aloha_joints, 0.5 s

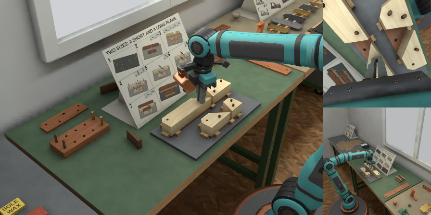R joints 24 -17 119 0 79 -64, 437 -165 925, -1 1 -100, -65 76 1, 7. Base. Camera 340 978 1730, 17 -79 -60, -98 -20 -1
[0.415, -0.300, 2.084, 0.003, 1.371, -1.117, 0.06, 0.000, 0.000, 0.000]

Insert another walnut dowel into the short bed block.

[0.408, -0.299, 2.049, 0.003, 1.407, -1.109, 0.15, 0.000, 0.000, 0.000]
